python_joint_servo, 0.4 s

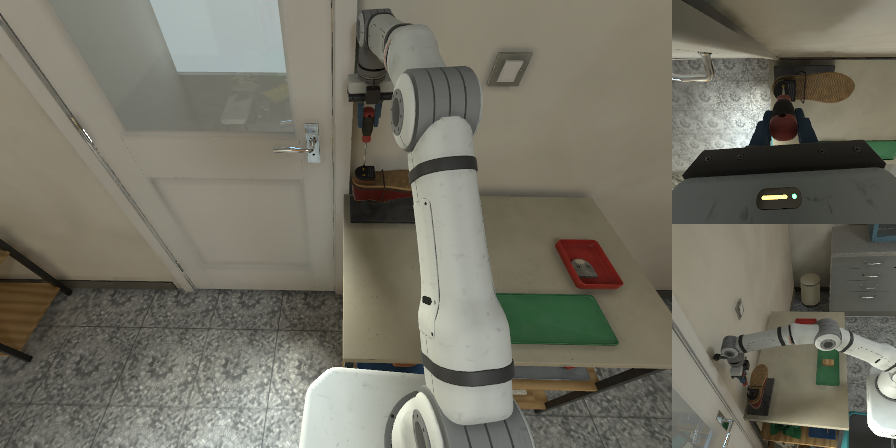R joints -11 48 52 -1 78 3, 749 131 347, 3 -1 -100, 15 -99 1, 31. Torso joints 594. Base. Head 5 50. Camera 0 156 820, 63 5 -77, 8 -100 0
arm.servo_j([-0.192, 0.843, 0.915, -0.013, 1.353, 0.049])
arm.gripper.move(0.031)
torso.move(0.594)
base.move(0.000, 0.000, 0.000)
head.move(0.081, 0.880)

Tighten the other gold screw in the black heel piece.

arm.servo_j([-0.187, 0.841, 0.918, -0.015, 1.347, -0.874])
arm.gripper.move(0.022)
head.move(0.082, 0.877)
